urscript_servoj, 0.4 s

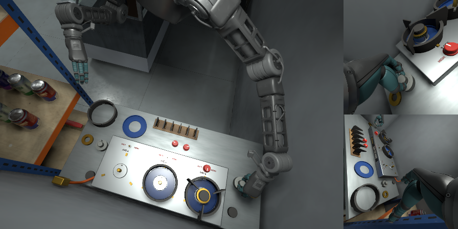R joints -1 10 -21 130 28 -78 -46, 432 -48 295, 41 2 -91, 30 94 15, 96, tips 15 -12 123, 21 106 124, 4 106 125, -13 107 122. L joints -36 49 40 65 78 -48 -35, 225 778 106, -13 -4 -99, -93 -34 14, 19, tips 15 -29 124, 25 -63 126, 5 -63 125, -10 -42 57. Torso joints 531. Base. Camera 500 552 917, -31 -27 -91, -72 70 4
servoj([-0.0108, 0.1771, -0.3727, 2.2760, 0.4813, -1.3552, -0.8106]) # right
rq_move(0) # right
set_thumb([0.015, -0.012, 0.123]) # right
set_index([0.021, 0.106, 0.124]) # right
set_middle([0.004, 0.106, 0.125]) # right
set_ring([-0.013, 0.107, 0.122]) # right
servoj([-0.6353, 0.8470, 0.6909, 1.1381, 1.3698, -0.8342, -0.6146]) # left
rq_move(203) # left
set_thumb([0.015, -0.029, 0.124]) # left
set_index([0.025, -0.063, 0.126]) # left
set_middle([0.005, -0.063, 0.125]) # left
set_ring([-0.010, -0.042, 0.057]) # left
set_torso([0.531])
set_base([0.000, 0.000, 0.0000])

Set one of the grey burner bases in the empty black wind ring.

servoj([-0.0114, 0.1776, -0.3727, 2.2755, 0.4805, -1.3542, -0.8111]) # right
servoj([-0.8444, 0.8361, 0.8488, 1.4306, 1.2725, -0.8901, -0.3009]) # left
rq_move(244) # left
set_thumb([0.020, -0.063, 0.110]) # left
set_index([0.021, -0.043, 0.118]) # left
set_middle([0.005, -0.048, 0.118]) # left
set_ring([-0.011, -0.043, 0.056]) # left
set_base([0.000, 0.000, -0.0004])
